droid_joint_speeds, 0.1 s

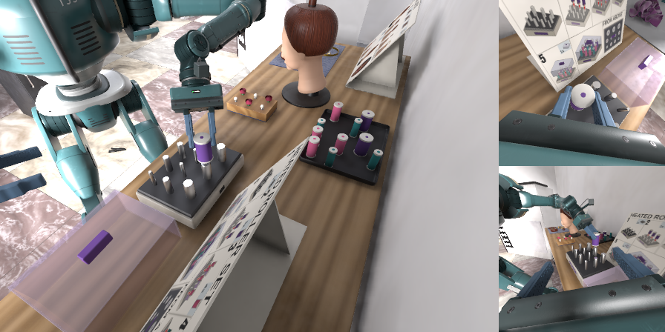R joints 23 27 -5 103 -67 85 -70, 424 -114 216, -6 99 -9, 98 8 21, 110. L joints 87 67 -93 130 -128 53 51, 475 185 165, 64 -30 -70, -42 -91 0, 36. Torso joints 269. Base. Camera 897 32 550, -57 38 -73, 55 83 0

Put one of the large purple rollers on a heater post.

[0.00, 0.00, 0.00, 0.01, 0.00, 0.00, 0.00, 0.00, -0.08, -0.01, -0.02, 0.00, -0.12, -0.04, 0.05, 0.73, 0.000, 0.000, 0.000, 0.00]
